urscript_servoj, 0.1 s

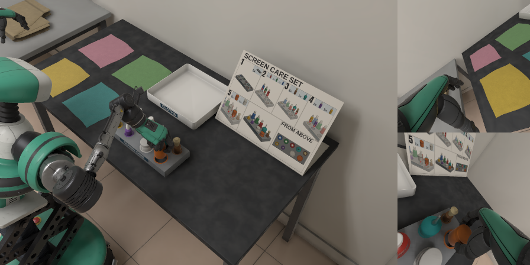R joints 58 128 -14 135 92 -91 99, 402 -426 99, 0 -1 -100, 32 -95 1, 35, tips 15 21 124, 24 71 125, 6 71 125, -10 43 56, -22 42 51. L joints 147 86 -74 111 94 -101 26, 469 382 215, 0 0 -100, -100 0 0, 96, tips 15 12 123, 21 -106 124, 4 -106 125, -13 -107 122, -28 -104 102. Torso joints 59. Base. Camera -216 -1005 1124, 55 37 -75, 56 -83 1
servoj([1.0187, 2.2293, -0.2515, 2.3493, 1.6064, -1.5957, 1.7310]) # right
rq_move(161) # right
set_thumb([0.015, 0.021, 0.124]) # right
set_index([0.024, 0.071, 0.125]) # right
set_middle([0.006, 0.071, 0.125]) # right
set_ring([-0.010, 0.043, 0.056]) # right
set_little([-0.022, 0.042, 0.051]) # right
servoj([2.5599, 1.5009, -1.2904, 1.9458, 1.6401, -1.7602, 0.4503]) # left
rq_move(0) # left
set_thumb([0.015, 0.012, 0.123]) # left
set_index([0.021, -0.106, 0.124]) # left
set_middle([0.004, -0.106, 0.125]) # left
set_ring([-0.013, -0.107, 0.122]) # left
set_little([-0.028, -0.104, 0.102]) # left
set_torso([0.059])
set_base([0.000, 0.000, 0.0000])

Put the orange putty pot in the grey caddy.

servoj([1.0120, 2.2236, -0.2740, 2.3685, 1.5811, -1.5795, 1.7556]) # right
rq_move(201) # right
set_thumb([0.017, 0.036, 0.121]) # right
set_index([0.023, 0.063, 0.123]) # right
set_middle([0.006, 0.065, 0.123]) # right
set_ring([-0.010, 0.042, 0.057]) # right
set_little([-0.021, 0.041, 0.052]) # right
set_base([0.000, 0.000, 0.0001])
